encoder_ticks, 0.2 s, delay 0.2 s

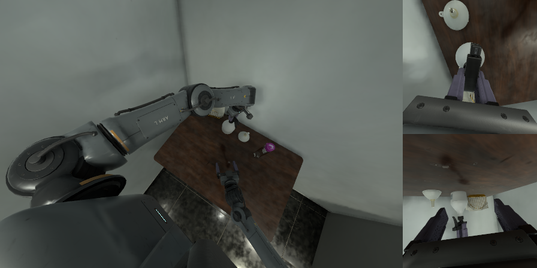R joints 26 33 -93 91 20 -17 38, 391 19 898, 56 63 -53, -76 64 -4, 94. L joints 78 0 -139 30 -50 33 -147, 635 182 963, 0 0 -100, -97 24 0, 24. Torso joints 624. Base. Camera 200 39 1732, 26 25 -93, 70 -72 0
2348,2419,989,3088,2270,1856,2480,94,2939,2051,467,2388,1481,2422,379,24,624,0,0,2048

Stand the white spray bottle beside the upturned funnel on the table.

2348,2419,989,3087,2271,1856,2480,94,2938,2051,466,2387,1481,2423,379,60,624,0,0,2048
